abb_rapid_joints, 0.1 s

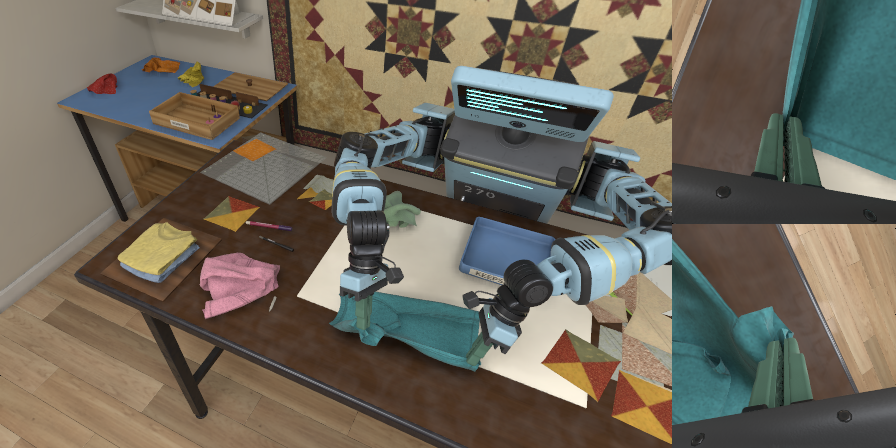R joints 138 21 -101 57 -79 67 -44, 737 -152 116, 42 20 -89, 90 -22 38, 3. L joints 142 21 -114 80 -80 54 -19, 668 77 50, 40 -23 -89, -90 -27 -34, 4. Torso joints 349. Base. Camera 1242 58 900, -65 -35 -68, -46 89 -1
T_ROB_R: MoveAbsJ [138.2,21.3,-101.5,57.4,-79.0,67.2,-43.9], vmax, fine, tool0;
T_ROB_R: g_MoveTo 2.8;
T_ROB_L: MoveAbsJ [142.0,21.5,-113.7,80.1,-80.5,53.7,-19.3], vmax, fine, tool0;
T_ROB_L: g_MoveTo 4.2;
Set_torso [349.2];
Set_base [0.0,0.0,0.0];

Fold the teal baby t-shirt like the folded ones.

T_ROB_R: MoveAbsJ [138.1,22.8,-102.1,60.7,-80.8,64.3,-41.6], vmax, fine, tool0;
T_ROB_R: g_MoveTo 0.0;
T_ROB_L: MoveAbsJ [143.0,21.8,-115.1,82.1,-81.9,52.1,-17.1], vmax, fine, tool0;
T_ROB_L: g_MoveTo 6.3;
Set_torso [348.3];
Set_base [0.0,-0.1,0.0];
